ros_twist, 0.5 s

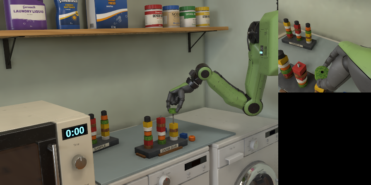R 470 -194 186, 30 34 -89, 74 -67 0, 18, tips 15 23 124, 15 67 126, 7 45 63, -10 43 56. Base. Camera 587 1205 508, 3 -99 -17, -100 -2 -5

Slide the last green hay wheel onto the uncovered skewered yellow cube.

twist: {linear: {x: 0.001, y: 0.001, z: -0.022}, angular: {x: 0.00, y: 0.00, z: 0.02}}
gripper: {position: 0.003}
thumb: {thumb_x: 0.000, thumb_y: 0.000, thumb_z: 0.000}
index: {index_x: 0.000, index_y: 0.000, index_z: 0.000}
middle: {middle_x: 0.000, middle_y: 0.000, middle_z: 0.000}
ring: {ring_x: 0.000, ring_y: 0.000, ring_z: 0.000}
cmd_vel: {linear: {x: 0.000, y: 0.000}, angular: {z: 0.000}}
